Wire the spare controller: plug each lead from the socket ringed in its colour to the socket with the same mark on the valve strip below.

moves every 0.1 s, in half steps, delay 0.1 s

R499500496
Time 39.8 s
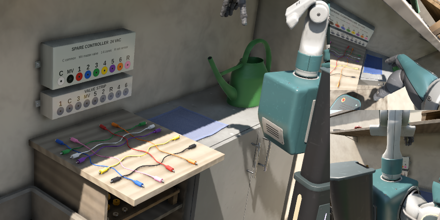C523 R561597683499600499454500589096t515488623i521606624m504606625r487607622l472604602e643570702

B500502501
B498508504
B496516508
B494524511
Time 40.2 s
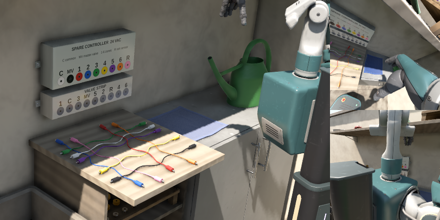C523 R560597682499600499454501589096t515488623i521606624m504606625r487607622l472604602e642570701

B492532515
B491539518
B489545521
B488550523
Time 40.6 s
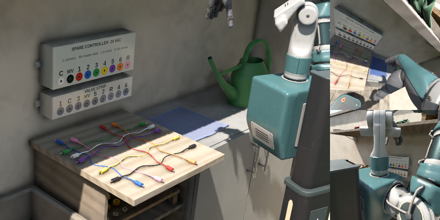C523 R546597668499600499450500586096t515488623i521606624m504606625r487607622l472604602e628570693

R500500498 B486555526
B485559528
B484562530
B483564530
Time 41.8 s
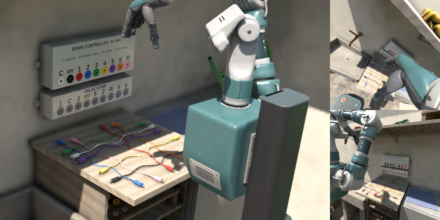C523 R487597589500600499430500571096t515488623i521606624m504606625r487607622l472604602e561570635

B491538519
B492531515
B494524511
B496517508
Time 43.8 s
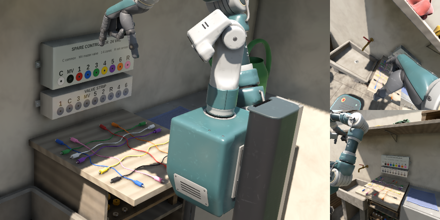C523 R476597568500600499425500566072t515488623i515605624m506544578r490540570l478538562e545571616

R501492496r500500498l501500498e500492500
R501476496r500500498l500500498e500476500
R501460496r500500498l500500499e500462500
R501450496l500501499e500456498
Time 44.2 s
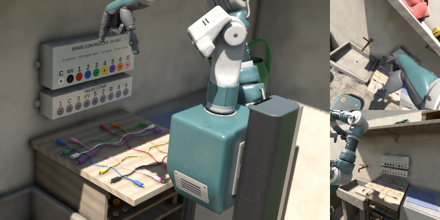C523 R476594568500600499425500566072t515488623i515605624m506544575r490540567l479538560e545568615

R501446496e498456498
R500452498e500458500
R500458498e500458500
R500460498e500458500
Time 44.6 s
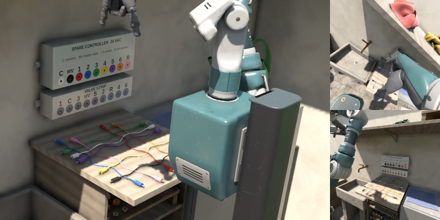C523 R476583568500600499425500566072t515488623i515605624m506544575r490540566l479539559e545559615

R501458496e500458500
R501460496e500458500
R501466496e500460502
R501478496e501466506
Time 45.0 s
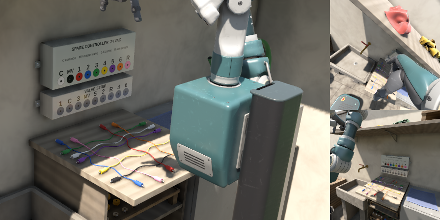C523 R476574568500600499425500566072t515488623i515605624m506544575r490540566l479539559e545550615

hold
hold
hold
hold
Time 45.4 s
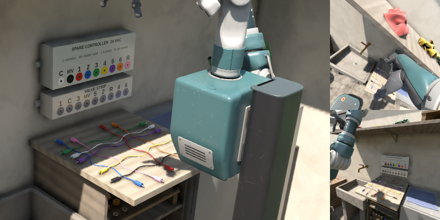C523 R475573568500600499425500566072t515488623i515605624m506544575r490540566l479539559e545546616

hold
B499497502
B496489512
B492477527
B489465542
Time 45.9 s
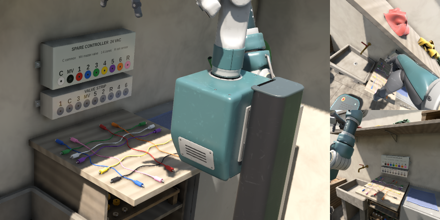C523 R476573568500600499424501566072t515488623i515605624m506544575r490540566l479539559e545546616

B487456551
B486453554
B486455551
B488463543
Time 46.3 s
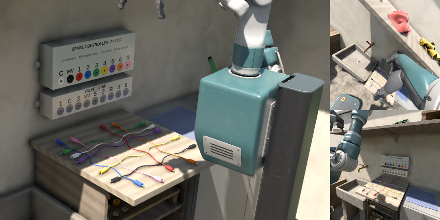C523 R490572567500600499416500554072t515488623i515605624m506544575r490540566l479539559e551546625

B492474531
B496488516
hold
hold
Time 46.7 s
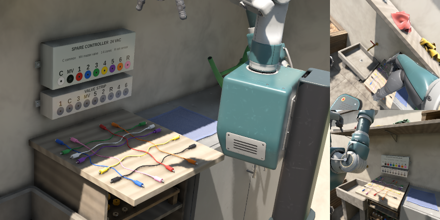C523 R500573568500600499411500546072t515488623i515605624m506544575r490540566l479539559e554546630

hold
hold
hold
hold
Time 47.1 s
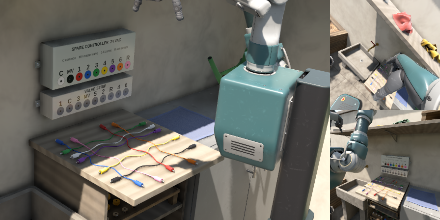C523 R498573567500600499411500546072t515488623i515605624m506544575r490540566l479539559e554546630

hold
hold
R500506498500502500500t500501500i500495501
R503512505500504500500t500506501i500489501
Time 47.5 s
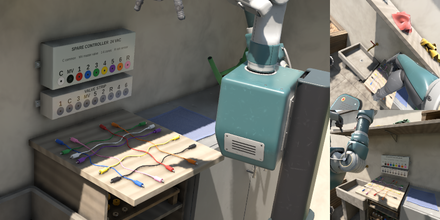C523 R499573568500600499411500546072t515488623i515605624m506544575r490540566l479539559e554546631

R503524513498506502500t500511501i500485499
R503538521498510502500t500514500i500487493
R503558531495518503500t500513495i500487485
R504572538495522503500t500512489i501489485
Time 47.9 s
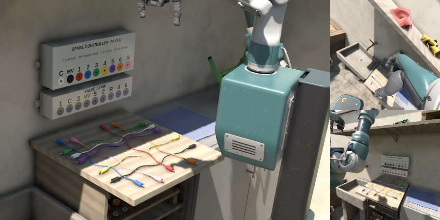C523 R499578571499600498413501550052t515499624i515588623m506544575r490540566l479539559e554547634

R504584546495524505500t500512484i501490491e511512541
R505590550495526505500t501510488i502490497e513512542
R507592551495526505500t501512493i501490499e510514539
R505592550495526505500t501510497i501495499e488526542
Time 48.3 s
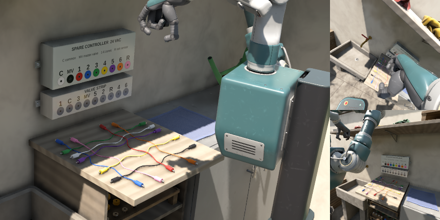C523 R499595581495600494424500565028t516516609i517573608m506544575r490540566l479539559e556549643

R503592550495526505500t501510499i500496500e473534545
R503592550495526505500t499498499i500498499m500500499e479532538
R505590548497526505500t500495500i500498500m500500499
R507590549497528505500t501500500m501500500
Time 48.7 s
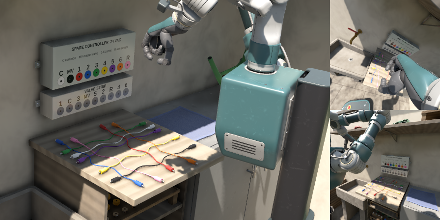C523 R499615592490599491437501578015t517526606i517567608m506544574r490540566l479539559e553555652

R505588552497528505500t501503500m500500501
R502586556497526505500t500504500i500499500
R500582562498524508500t499501500
R499576567498526508500t500502499i501497499m500500499r500501499e495530532
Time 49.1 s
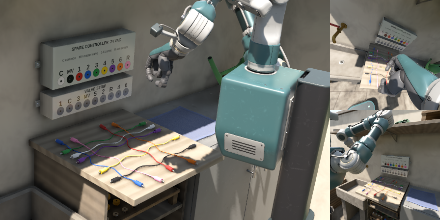C523 R499634604484598491454501589014t517525606i517566608m506543574r490540566l479539559e550561658

R498568573499526506500t500502500i500499500m500500499r500501500e502532537
R497562577499524506500t500501500i500499500
R496558581499522506500t500503499i500497499m500500499r500500499l500500499
R496558583498524508500t501501500i500501500m500500501r500499500l500500501
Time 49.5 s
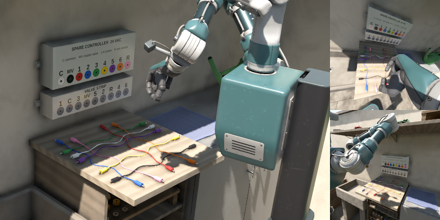C523 R498650621477597493471501596012t517527606i518564607m506543573r490541566l479539559e550568666

R493556585500524508500
R493556585501522506500t500500501r500500501l500500501e520574558
R491556584501522506500e525602569
R493558585500524508500e534612567
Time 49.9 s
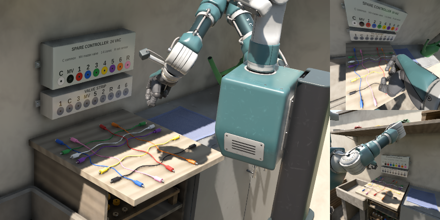C523 R496662640471596496488501599011t518529606i518565607m506543574r490540566l479539560e554581678

R493556585502524509500e539604554
R493556585502524509500e542588540
R491556584503524507500e542580532
R492556582503524507500e539568525
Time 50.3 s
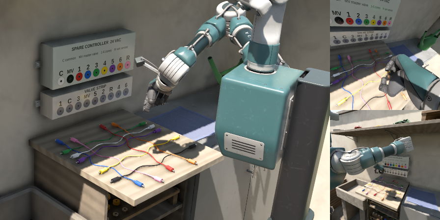C523 R494675659466594501505501600010t517529607i518565607m506543574r490540566l479539560e562602689

R493552578503522507500e535560518
R494546572503520507500e526550510
R495538558503516507500e519532506
R497528542501512504500e512526503
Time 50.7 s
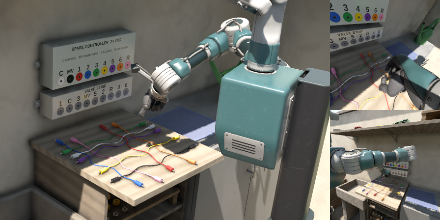C523 R493686677463592508522500598010t517529607i518565607m506543574r490540566l479539560e568615693

R496516526502508502500e513522505
R499510514502504502500e508516502
Re506508501
hold
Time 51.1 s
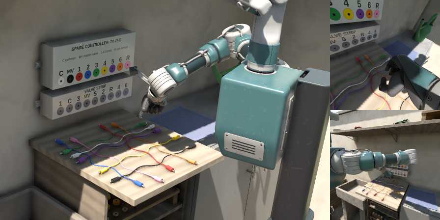C523 R492691685461591511528500596010t517529607i518565607m506543574r490540566l479539560e570620694

hold
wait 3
R501498494
hold
hold
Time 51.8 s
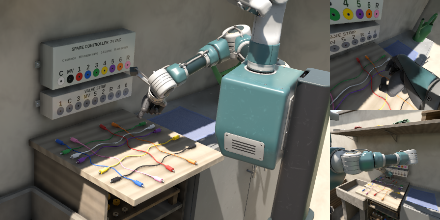C523 R492691685461591511528500596010t517529607i518565607m506543574r490540566l479539560e570620694

R501498496
hold
R500500498500502500500
R494504507500504500500
R488510518500508500500
R475522539502516502500
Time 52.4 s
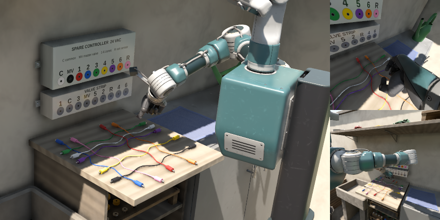C523 R491691685461591512529500596010t517529607i518565607m506543574r490540566l479539560e570621694

R464534561501524504500
R452546577503530505500
R448548585503532505500e440524484
R449550583503532505500e431530478
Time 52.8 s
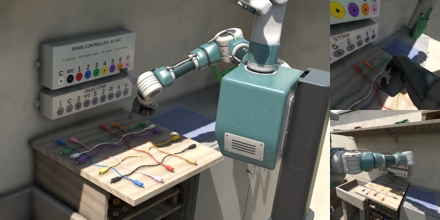C523 R484699698462590519544500590010t517529607i518565607m506543574r490540566l479539560e563625692

R454550578505532505500e434534475
R464548560503526505500
R477542540503516503500
R489528520502508500500
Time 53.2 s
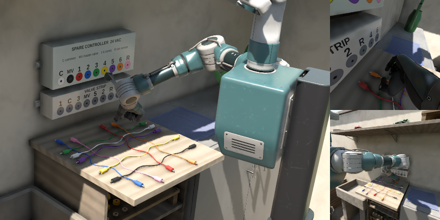C523 R474710714464589528563501578010t517529607i518565607m506543574r490540566l479539560e549631687

R497516505
hold
R501500496
hold
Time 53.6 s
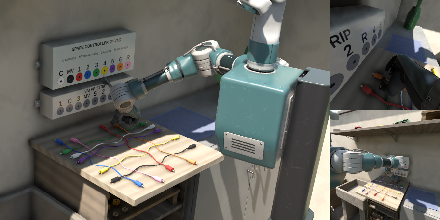C523 R472714718465589530566500575010t517529607i518565607m506543574r490540566l479539560e546634685

hold
R496504499502504500500
R491510502502506502500
R487516503502508502500
